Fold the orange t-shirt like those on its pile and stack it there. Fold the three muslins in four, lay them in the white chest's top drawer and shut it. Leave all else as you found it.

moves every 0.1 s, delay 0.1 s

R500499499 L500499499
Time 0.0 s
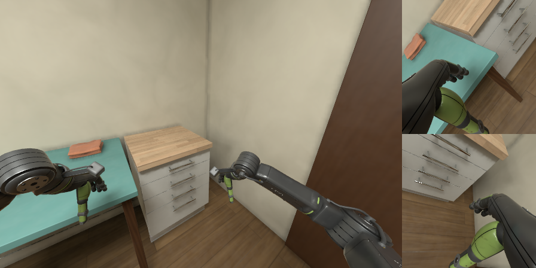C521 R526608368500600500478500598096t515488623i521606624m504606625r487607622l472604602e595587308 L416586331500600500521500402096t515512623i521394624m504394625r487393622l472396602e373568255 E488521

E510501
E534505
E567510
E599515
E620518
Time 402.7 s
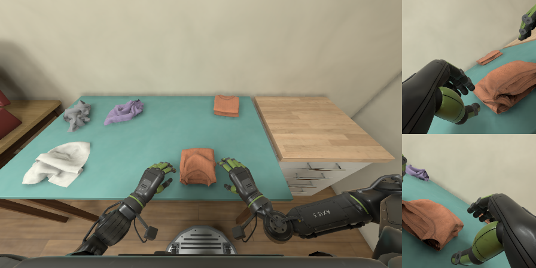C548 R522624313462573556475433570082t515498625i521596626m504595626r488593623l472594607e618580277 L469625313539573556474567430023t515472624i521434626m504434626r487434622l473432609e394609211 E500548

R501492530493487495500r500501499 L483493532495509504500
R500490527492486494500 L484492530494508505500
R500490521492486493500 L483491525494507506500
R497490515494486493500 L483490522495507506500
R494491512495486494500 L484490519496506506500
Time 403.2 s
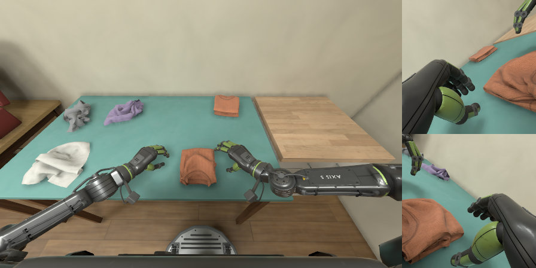C548 R522621328458583536452446569084t515497625i521596626m504596626r488597621l472597606e622562278 L460622329541581542459557429023t515472624i521434626m504434626r487434622l473432609e374589240 E500548

R490491511495487493500 L484488518497504507500
R487492510496487493500 L484487517498504507500
R484493508497486493500 L484488515498504507500e496475514
R483493507497486492500 L483487514498504507500
R483494506497487491500 L484488512498505507500
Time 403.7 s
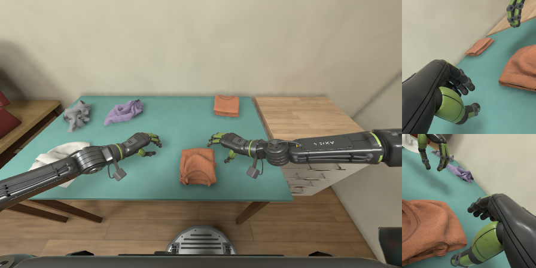C548 R516617333462591518429459557084t515497625i521596626m504596626r488597621l472597606e615547289 L450617338533588534445547430023t515472624i521434626m504434626r487434622l473432609e369570253 E500548

R483495504498487492500 L484487511498506506500
R483497502498487492500 L483488510497507505500
R485498501498487491500 L483489508496507505500
R487500500499487491500 L483489507496508505500
R487502498499487492500 L482490507496508505500
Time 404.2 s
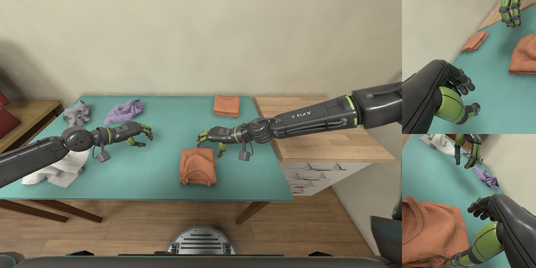C548 R508615335475597506411475538084t515497625i521596626m504596626r488597621l472597606e597530301 L440612344526593525433536435023t515472624i521434626m504434626r487434622l473432609e368563256 E500548

R487504497499487492500 L482490507496508505500
R486506497500487491500 L481490506496508505500
R486508495500487491500 L480490505496508505500
R486509494500487492500 L479491504496508505500
R489508494501488493500 L482492503497507505500
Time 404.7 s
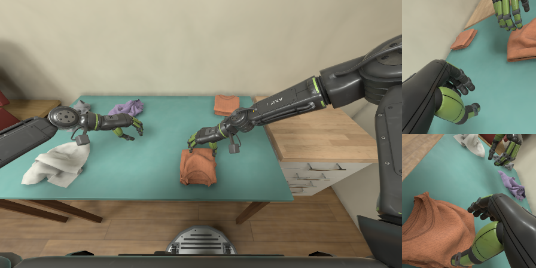C548 R500619334491600500401491514084t515497625i521596626m504596626r488597621l472597606e578523307 L429607348520597514421524444023t515472624i521434626m504434626r487434622l473432609e370564260 E500548

R492506494501491494500e480500505 L487493501498506504500
R496503496501495497500e488501503 L493495499498504502500
R499501498500498499500e495501502 L498497499499501501500
hold
hold
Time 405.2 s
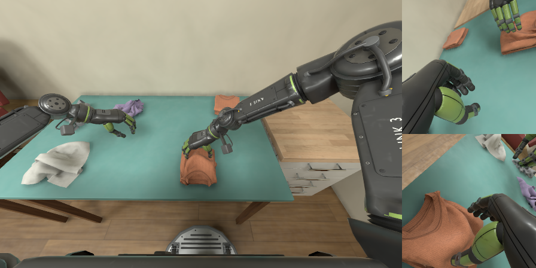C548 R497622332500600500400500500084t515497625i521596626m504596626r488597621l472597606e569522309 L422604348516598509415518451023t515472624i521434626m504434626r487434622l473432609e371564263 E500548

hold
hold
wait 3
R501502499
R501505498
R501508498
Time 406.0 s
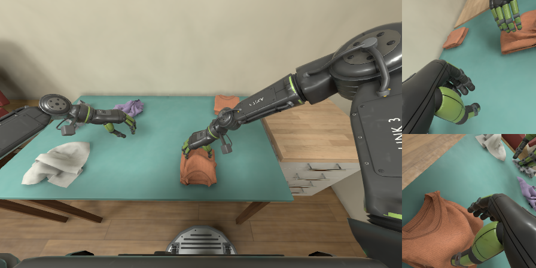C548 R497623332500600500400500500084t515497625i521596626m504596626r488597621l472597606e569523309 L422605349516598509415518451023t515472624i521434626m504434626r487434622l473432609e371564263 E500548

R501510499
R501511499
R501511498
R501511499
R501511499
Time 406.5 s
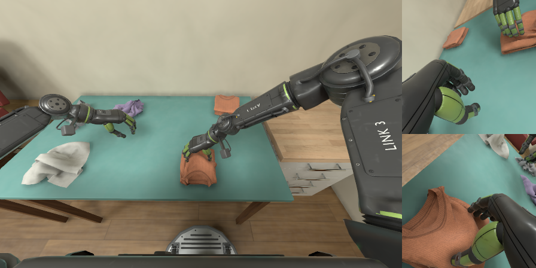C548 R497628331500600500400500500084t515497625i521596626m504596626r488597621l472597606e569527311 L422605349516598509415518451023t515472624i521434626m504434626r487434622l473432609e371564263 E500548

R501508499t500502500i500499500r500495500l500496502
R502505499t500507501i500496501m500498500
Rt500512501i500494501m500497500
R501500499t500510501r500498500
Rt500504500i500498500r500498500l500499501
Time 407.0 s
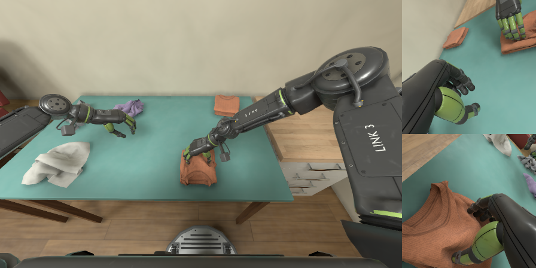C548 R497633331500600500400500500076t515503625i521593626m504595626r488592621l472593608e569531312 L422605348516598509415518451023t515472624i521434626m504434626r487434622l473432609e371564263 E500548

Rt500499500m500499500r500498500l500498501
Rt500496499i500501499r500498500
R501500499t500496499i500501499r500498500l500499500
R501501499t500496499
R501502499m500499500r500498500l500498500
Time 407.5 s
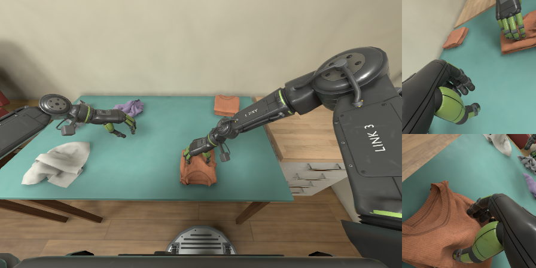C548 R497633331500600500400500500072t515505625i521591626m504593626r488589621l473591609e568531312 L422605349516598509415518451023t515472624i521434626m504434626r487434622l473432609e371564263 E500548

R501503499t500499500r500498500
R501503499
hold
Rr500499500
Rt500499500
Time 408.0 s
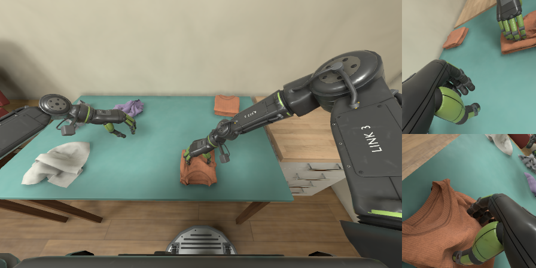C548 R497634331500600500400500500074t515503625i521592625m504592626r488587621l473589609e568532313 L422605349516598509415518451023t515472624i521434626m504434626r487434622l473432609e371564263 E500548

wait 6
R502500499
hold
R501500499
hold
R500501499
hold
hold
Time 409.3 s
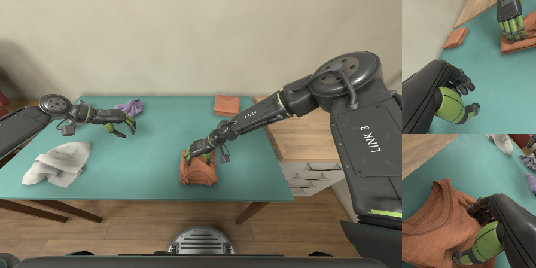C548 R497635331500600500400500500074t515502625i521592625m504592626r488586621l473589609e568533313 L422605349516598509415518451023t515472624i521434626m504434626r487434622l473432609e371564263 E500548

hold
R502499500500504500500
R501499500500509500500
R501499499500513501500
R501499498500516501500
R501499499500518500500
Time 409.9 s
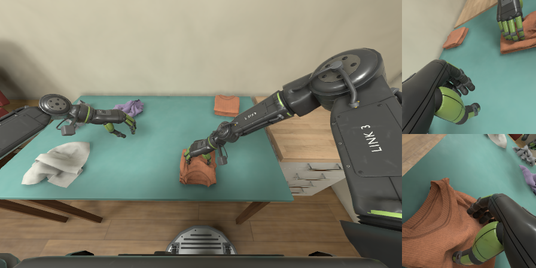C548 R497635332500600500401500512075t515502625i521592625m504592626r488586621l473589609e568531313 L422605349516598509415518451023t515472624i521434626m504434626r487434622l473432609e371564263 E500548

R500499499500518500500
R500499499500518500500 L501499499
R501499500500518500500
R501499499500518500500e494498500
R501499499500517500500
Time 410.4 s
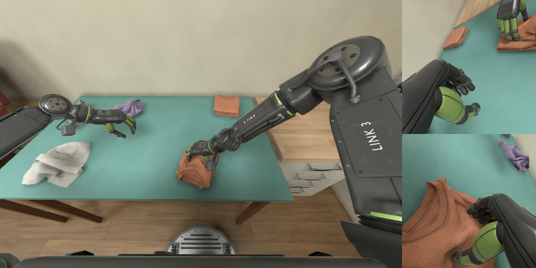C548 R497635332499600500411500545075t515502625i521592625m504592626r488586621l473589609e564527312 L422605349516598509415518451023t515472624i521434626m504434626r487434622l473432609e371564263 E500548

R501499499500517500500e497502501
R501499499500518500500e498506502
R501500499500518500500e500506502
R501500499500518500500e501509503
R501499499500517500500e502512503
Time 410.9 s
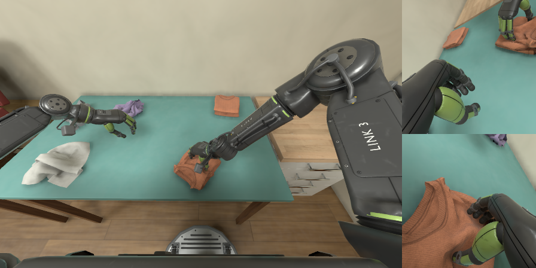C548 R497635332499600500431500573075t515502625i521592625m504592626r488586621l473589609e563528312 L423605349516598509415518451023t515472624i521434626m504434626r487434622l473432609e371564263 E500548

R501499499500517500500e504515504
R501499499500518500500e502516504
R500499499500518500500e501517504
R500500499500517500500e502520504
R501499499500517500500e499520503
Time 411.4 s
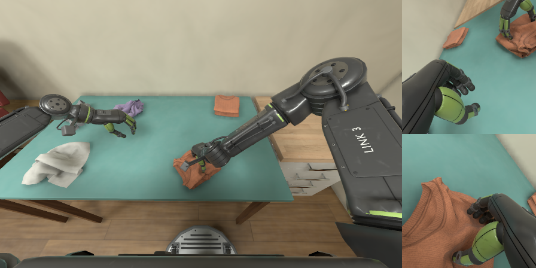C548 R497635332499600500457500590075t515502625i521592625m504592626r488586621l473589609e565536314 L423605349516598509415518451023t515472624i521434626m504434626r487434622l473432609e371564263 E500548

R501499499500518499500e497521503
R500499499500518499500e496524503
R500499499501518500500e497523503
R501499500501518500500e495524502
R501500500500518500500e495521502
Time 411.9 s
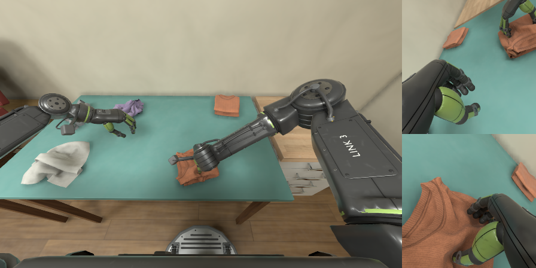C548 R497635332500600500493500600075t515502625i521592625m504592626r488586621l473589609e565548316 L423604349516598509415518451023t515472624i521434626m504434626r487434622l473432609e371564264 E500548

R501500499500517500500
R501499499500517500500
R500499499500518500500
R501499499500518500500
R501500499500517500500
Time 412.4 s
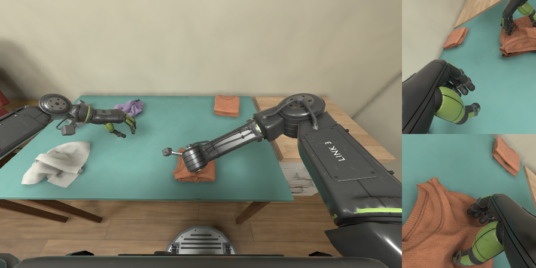C548 R497635332499600500527501596075t515502625i521592625m504592626r488586621l473589609e560556317 L423605349516598509415518451023t515472624i521434626m504434626r487434622l473432609e371564263 E500548

R501500499500518500500
R501499499500518500500
R500499499500518500500
R501500499500518499500
R501499499500517499500e487505499
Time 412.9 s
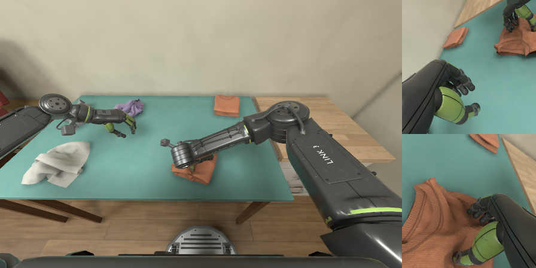C548 R497635332499600500558501582075t515502625i521592625m504592626r488586621l473589609e554561316 L423605349516598509415518451023t515472624i521434626m504434626r487434622l473432609e371564263 E500548

R501499499500517500500
R500499499500518500500
R501500499500518500500
R501499499500517500500
R501499500500517500500e493519496
